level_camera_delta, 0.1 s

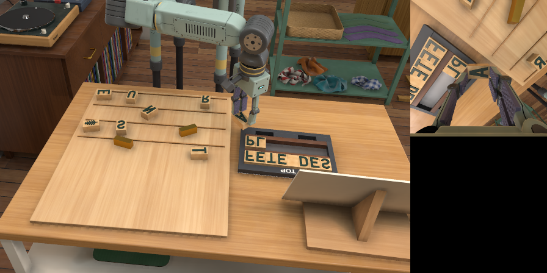R 133 639 874, 0 99 12, -55 -10 83, 44. Base. Camera 728, 2 64 77, 100 -3 0

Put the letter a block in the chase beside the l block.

R551504467501547505494
